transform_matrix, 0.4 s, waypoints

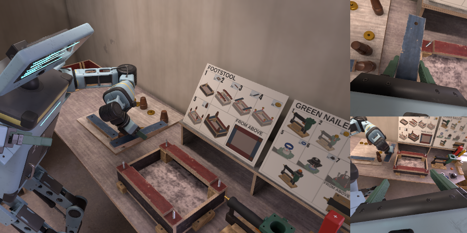R 293 -303 464, 58 59 -56, 80 -53 28, 110. L 472 147 157, 46 40 -80, 66 -76 0, 50. Base. Camera 713 -876 923, -7 84 -54, 100 8 -1
right matrix: 0.131 0.801 0.585 0.293 0.613 -0.529 0.587 -0.303 0.779 0.281 -0.560 0.464; gripper: 0.110
left matrix: 0.602 0.656 0.456 0.472 0.521 -0.755 0.398 0.147 0.605 -0.002 -0.796 0.157; gripper: 0.050
base: 0.000 0.000 0.000

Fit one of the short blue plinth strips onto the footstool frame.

right matrix: 0.131 0.800 0.585 0.293 0.613 -0.529 0.587 -0.303 0.779 0.282 -0.559 0.464
left matrix: 0.573 0.694 0.436 0.465 0.557 -0.720 0.414 0.124 0.601 0.005 -0.799 0.155; gripper: 0.041
